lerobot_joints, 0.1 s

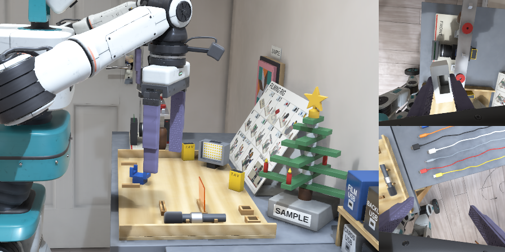R joints 133 82 -105 117 -71 111 -117, 329 -389 253, 0 0 -100, -42 -91 0, 128. L joints 130 85 -105 98 -82 114 -64, 359 500 249, 0 -1 -100, 98 21 0, 35. Torso joints 382. Base. Camera 219 -1315 535, 16 96 -24, 99 -15 5
{"right_j1.pos": 132.5, "right_j2.pos": 81.8, "right_j3.pos": -104.7, "right_j4.pos": 117.2, "right_j5.pos": -71.5, "right_j6.pos": 111.4, "right_j7.pos": -116.9, "right_grip.pos": 100, "left_j1.pos": 129.9, "left_j2.pos": 85.0, "left_j3.pos": -104.8, "left_j4.pos": 97.6, "left_j5.pos": -82.3, "left_j6.pos": 113.9, "left_j7.pos": -64.3, "left_grip.pos": 28, "t1.pos": 382.4, "forward.pos": 0.0, "left.pos": 0.0, "turn_left.pos": 0.0}

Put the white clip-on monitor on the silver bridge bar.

{"right_j1.pos": 132.6, "right_j2.pos": 81.8, "right_j3.pos": -104.7, "right_j4.pos": 117.2, "right_j5.pos": -71.4, "right_j6.pos": 111.5, "right_j7.pos": -116.9, "right_grip.pos": 100, "left_j1.pos": 136.6, "left_j2.pos": 82.2, "left_j3.pos": -114.0, "left_j4.pos": 84.3, "left_j5.pos": -86.2, "left_j6.pos": 112.6, "left_j7.pos": -80.6, "left_grip.pos": 16, "t1.pos": 382.1, "forward.pos": 0.0, "left.pos": 0.0, "turn_left.pos": 0.0}
